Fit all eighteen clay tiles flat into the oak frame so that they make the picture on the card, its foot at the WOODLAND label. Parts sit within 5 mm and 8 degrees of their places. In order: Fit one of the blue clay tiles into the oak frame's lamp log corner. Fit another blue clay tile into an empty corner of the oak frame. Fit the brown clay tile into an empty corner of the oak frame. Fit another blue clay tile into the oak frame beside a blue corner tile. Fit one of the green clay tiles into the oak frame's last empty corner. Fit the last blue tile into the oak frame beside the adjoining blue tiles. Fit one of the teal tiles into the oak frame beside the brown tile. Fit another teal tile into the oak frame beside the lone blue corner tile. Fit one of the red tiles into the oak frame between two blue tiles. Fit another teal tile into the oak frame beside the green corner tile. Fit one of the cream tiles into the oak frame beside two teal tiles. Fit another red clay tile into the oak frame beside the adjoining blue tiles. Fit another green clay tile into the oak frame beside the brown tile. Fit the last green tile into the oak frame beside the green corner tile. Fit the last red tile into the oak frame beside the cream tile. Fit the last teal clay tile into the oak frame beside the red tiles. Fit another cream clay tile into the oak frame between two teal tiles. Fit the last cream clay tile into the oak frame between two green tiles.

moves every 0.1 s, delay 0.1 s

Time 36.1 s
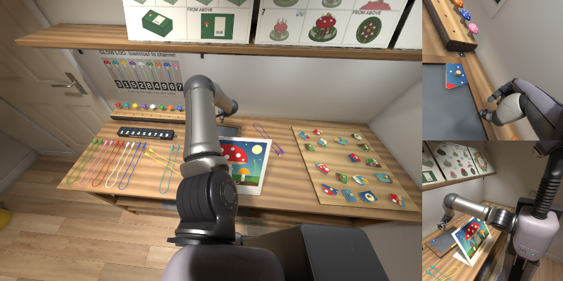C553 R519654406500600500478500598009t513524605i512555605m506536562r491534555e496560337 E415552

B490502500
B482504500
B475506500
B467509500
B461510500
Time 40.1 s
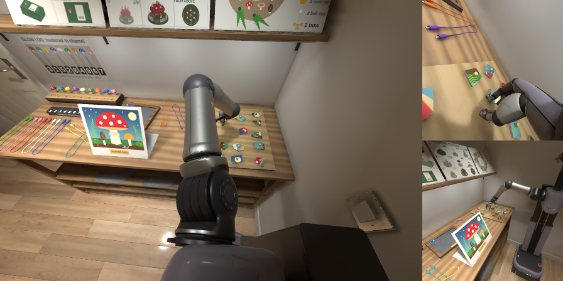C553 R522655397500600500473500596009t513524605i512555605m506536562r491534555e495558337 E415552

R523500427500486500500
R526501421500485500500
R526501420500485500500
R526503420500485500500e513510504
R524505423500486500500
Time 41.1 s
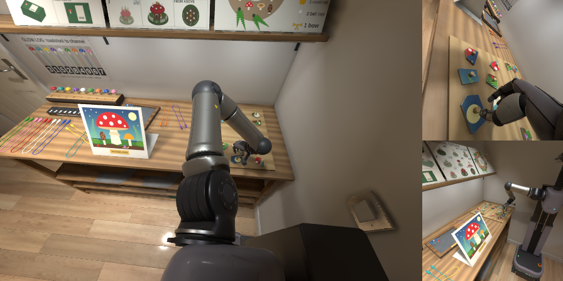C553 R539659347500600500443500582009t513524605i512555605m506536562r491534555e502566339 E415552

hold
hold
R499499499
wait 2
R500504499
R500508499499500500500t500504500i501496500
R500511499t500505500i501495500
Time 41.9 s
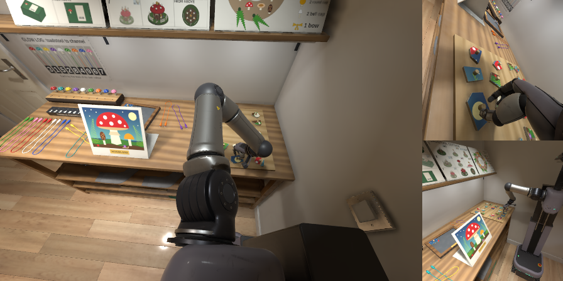C553 R539662346500600500442500582008t513524605i513554605m506536562r491534555e503567339 E415552

R499509499i500495500
R499506499t499505500i500495500
Rt499503500i500495500
Rt500503499i501497499
Rt501507497i501493497m500500498r500500498
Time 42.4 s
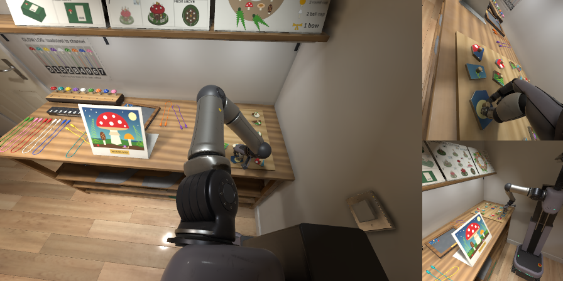C553 R539664346500600500442500582002t513528605i513549606m506536562r491534555e504569339 E415552

Rm500500497
R499499499t501509498i501492498r500500497
R499492499i501493498m500500497
R498483500t501509498m500500497r500500498
R494475504500501500500
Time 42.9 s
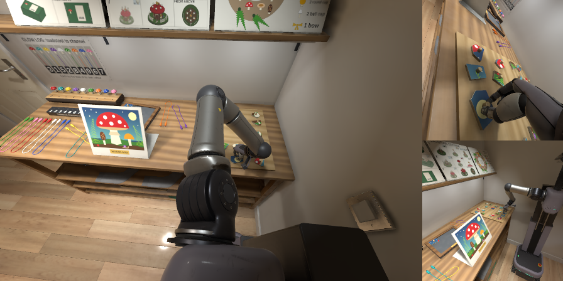C553 R539662346500600500442500582001t513529605i513549606m506537558r491534552e503568339 E415552

R488472509500502500500m500500497r500500498
R476476520500504500500
R464482530500506499500e474467490
R452490541500508500500m500501498r500501498
R444494548501509500500
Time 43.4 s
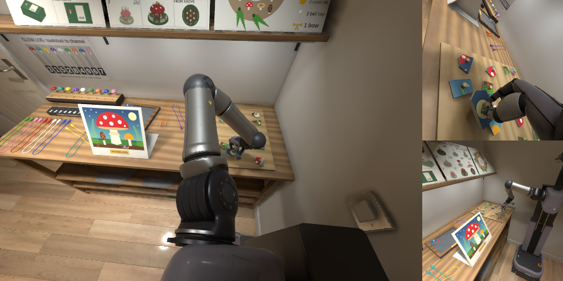C553 R529654355500600499447501585001t513529605i513549606m506537555r491534550e494556336 E415552

R440497552501510500500
R438498553501510500500
R438498553500510500500
R438498553500510500500
R438499553500510500500e493495496
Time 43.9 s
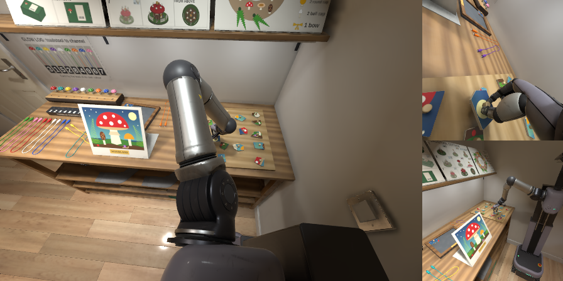C553 R504653377500600499460500592002t513529605i513549606m506538554r491535549e485547331 E415552

R438499553501511500500
R439500552501510500500
R442501550501510500500
R451503542500508500500
R462504534501507500500
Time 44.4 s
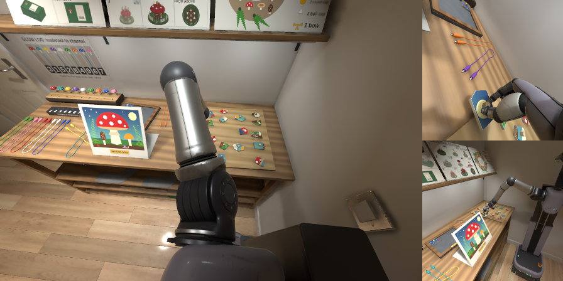C553 R479654398500600499473500596002t513529605i513549606m506538554r491535549e485550332 E415552

R476505521
R487505511
R495503503500501500500
R498501501
hold
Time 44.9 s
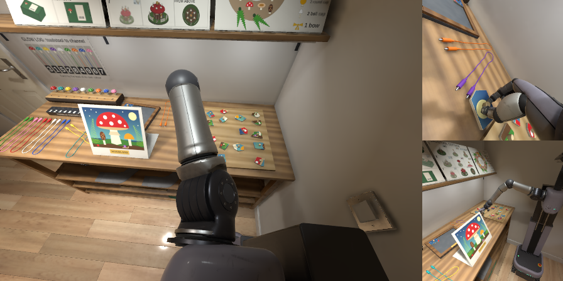C553 R473656404500600500477500597002t513529605i513549606m506538554r491535549e486555334 E415552

hold
hold
hold
B505498500
B514494500
B525489500
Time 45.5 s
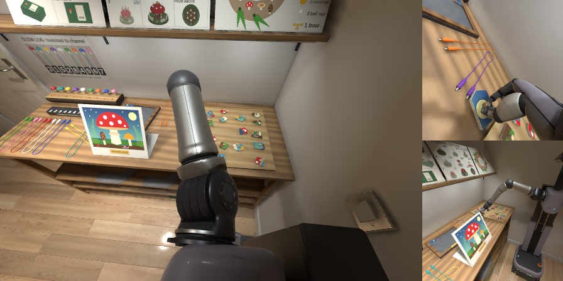C552 R472656404500600500477500597002t513529605i513549606m506538554r491535549e484555335 E415552

B534485500
B543481500
B551477500
B557474500
B561473500
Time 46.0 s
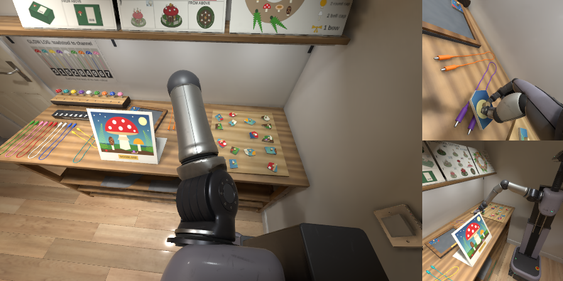C552 R473656404500600500477500597002t513529605i513549606m506538554r491535549e483556336 E415552

B564472500
B565471499
B565471499
B562472500
B559474500
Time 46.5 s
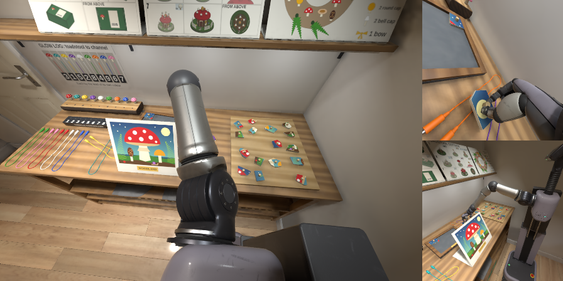C553 R473656404500600500477500597002t513529605i513549606m506538554r491535549e484555336 E415552

B553477500
B546480500
B537483500
B528487500
B518492500
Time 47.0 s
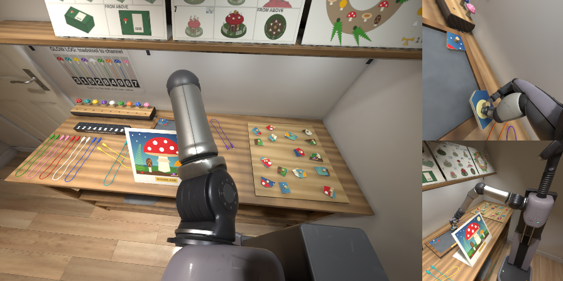C553 R473656404500600500477500597002t513529605i513549606m506538554r491535549e486555335 E415552

hold
hold
hold
hold
hold
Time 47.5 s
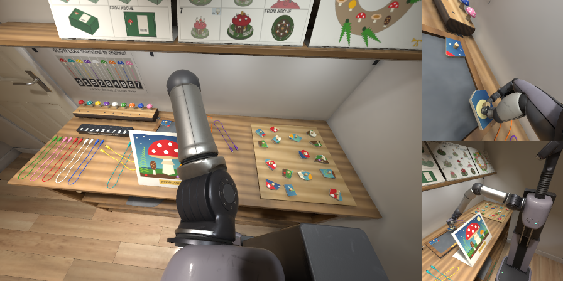C553 R473656404500600500477500597002t513529605i513549606m506538554r491535549e486555335 E415552

Rt502508498r500501499
hold
hold
R500502498501499500500
R499506498501497501500
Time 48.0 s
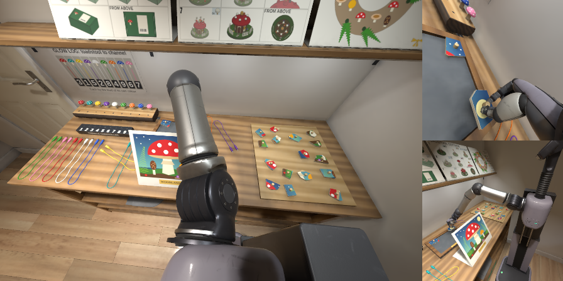C553 R473656404500600500477500597002t514529605i513549606m506538554r491536548e486556334 E415552

R499510498
R499511498
R500511499
R500511499
R501509500
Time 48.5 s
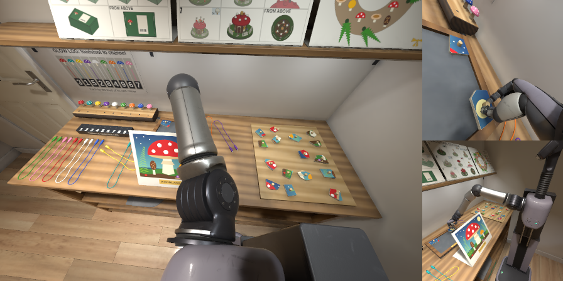C553 R473661404499600500475499597002t514529605i513549606m506538554r491536548e485559335 E415552

R502506500
R503503500
R502502500t500506498i501494498
Rt500502499i500498499
R500502499t500499500i500501500
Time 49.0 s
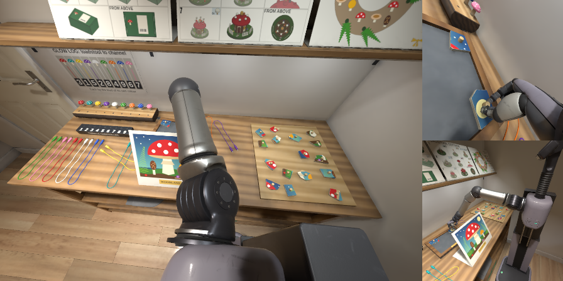C553 R473663404499600500475499597002t514529605i513549606m506538554r491536548e486562336 E415552

R500501499t501498500i500502500
Rt500497500i499503500
Rt500496500i499504500
Rt499496500m500500503r500499503
Rt499498500i500502500m500499506r500499504
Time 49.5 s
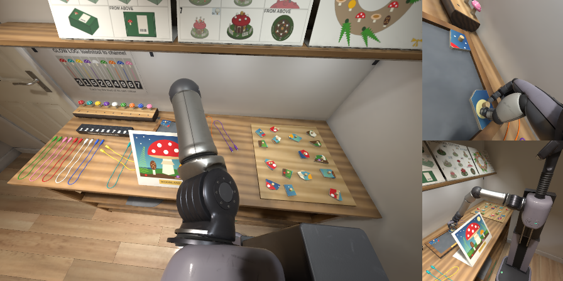C553 R474664405499600500475499597008t514525605i513553606m506538554r491536548e486562336 E415552

Rm500500504r500499505
R500495499m499501503r500499505
R500488499m500500502
R503481497m500500502
R510477495m500500502r500500501
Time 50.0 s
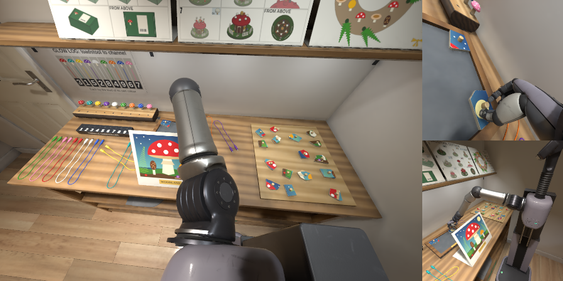C553 R474662405499600500475499597010t513523605i513555606m505537560r492534555e487559335 E415552

R524478491
R541482486500499499500m500500501
R558489480500498499500
R571494476m500499501
R580498473500498500500
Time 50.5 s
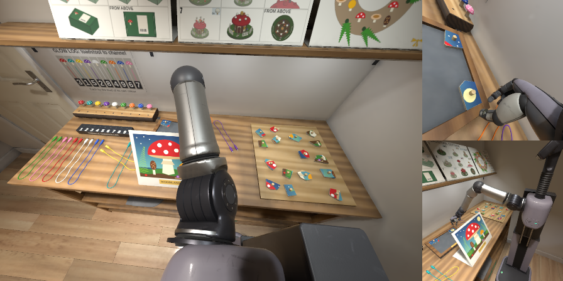C553 R488655400500600501473499596010t513523605i513555606m506537561r492534555e491551334 E415552

R583498472500498500500
R585499471499498500500
R584499471499498500500
R584500471499498500500
R584500471500498499500
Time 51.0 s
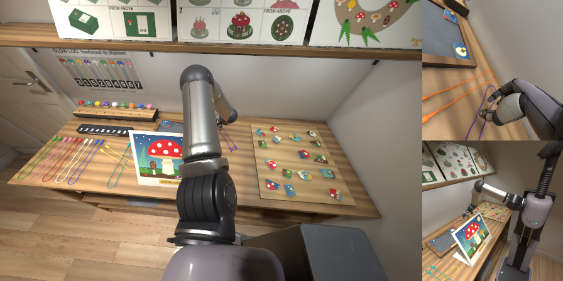C553 R522654389499600500470500596010t513523605i513555606m505536562r492534555e497555336 E415552

R584500472500498499500
R584500472500498499500
R583501472500497500500
R581503472
R573506474500498500500
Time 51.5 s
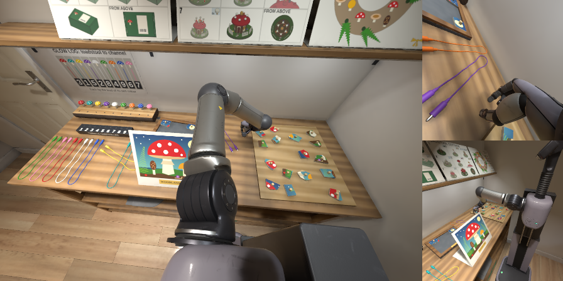C553 R557655378500600500467500594010t513523605i513555606m505536562r492534555e511574339 E415552

R561509479
R543511484501499499500
R525511490
R511508495
R503504498
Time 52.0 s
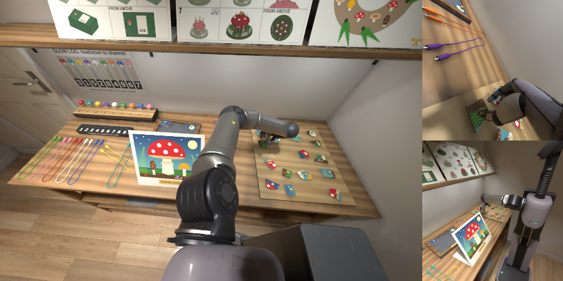C553 R578659371500600500465500594010t513523605i513555606m505536562r492534555e523587335 E415552

R500502499500500500500
hold
hold
hold
hold
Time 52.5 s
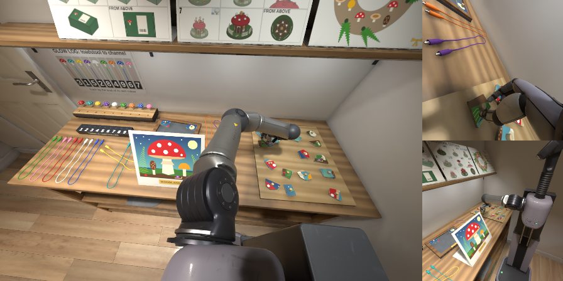C553 R579660371500600500465500594010t513523605i513555606m505536562r492534555e524587335 E415552

hold
hold
R498498500
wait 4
R500504500
R500509500t499505500i500495500
R500512500t500506500i501494500
R499510500t500506500i501494500
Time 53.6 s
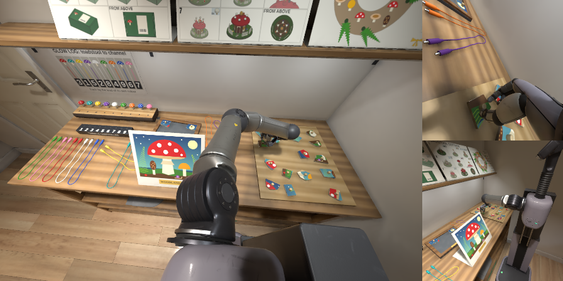C553 R579662372500600500466500594006t513526605i513552606m505536562r492534555e525588335 E415552

R499506499t500506500i501494500
Rt500503499i500496499
Rt501507497i501492497m500500498r500500498
Rt501508497m500500497
Rt501510497i501491497r500500497
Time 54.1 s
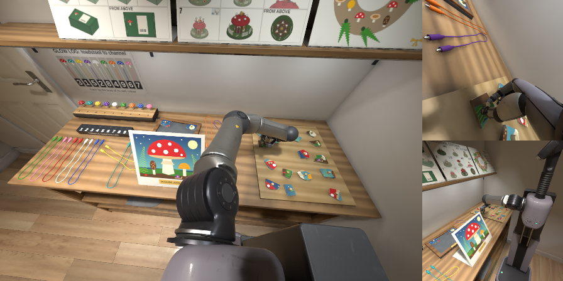C553 R579664372500600500465500594002t512528605i513549606m505536561r492534554e525589335 E415552

R499498499m500500497
R499491499r500500498
R498483499
R493475499499498500500m500500497r500500498
R484472499499495500500
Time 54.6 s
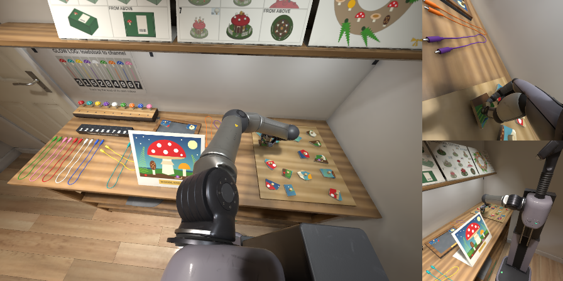C553 R579660372500600500465500594001t512529605i513549606m505537557r492534551e524587335 E415552

R469475500500489500500
R453481500500483500500m500501498r500501498
R438489500500478500500
R427495499500474500500
R422498499500472500500e468461503
